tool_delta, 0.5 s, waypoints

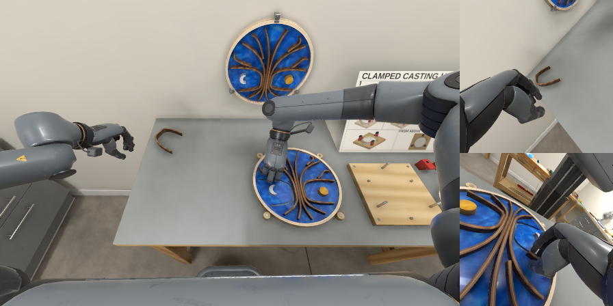R 156 575 327, -1 100 -6, -30 -6 -95, 17, tips 17 29 123, 25 63 125, 6 63 125, -13 40 65. L -334 471 353, 0 100 0, -25 0 -97, 15, tips 17 -31 124, 25 -62 125, 6 -62 124, -13 -41 67. Base. Camera 605, 0 81 59, 100 0 0

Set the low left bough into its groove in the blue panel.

R501499497500500500501t501499501i500500500m500500500r500500502 L500499500500500500501t499500500i501500500r500500500 B500500500
